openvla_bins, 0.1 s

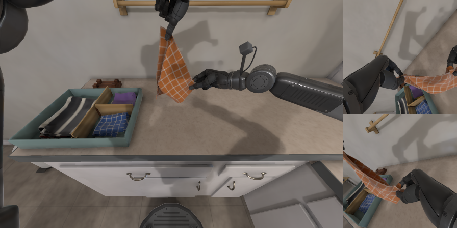R 81 -114 462, -88 38 29, -7 -70 71, 0, tips 13 40 123, 19 53 125, 7 45 62, -10 43 56, -22 42 51. L -11 -238 339, -37 48 79, -5 84 -54, 0, tips 16 -40 123, 16 -55 124, 7 -45 63, -10 -43 56, -22 -42 51. Base. Head 0 42. Camera 435, 0 -72 -69

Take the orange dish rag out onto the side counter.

127 128 128 128 127 128 0 128 128 128 128 128 128 128 128 128 128 128 128 128 128 128 129 128 128 128 128 128 0 128 128 128 128 128 128 128 128 128 128 128 128 128 128 128 128 128 128 128 128
